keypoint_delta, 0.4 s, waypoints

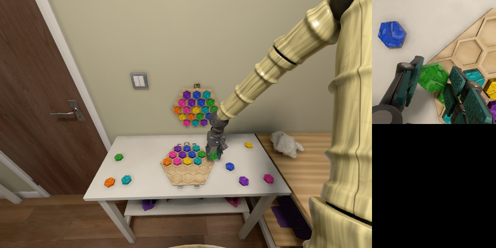R 149 588 521, 1 100 0, -100 1 -6, 43. Base. Head -13 36. Camera 660, 0 59 81, 100 0 0

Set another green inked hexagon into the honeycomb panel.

R475508498490501498506499502 B500500500
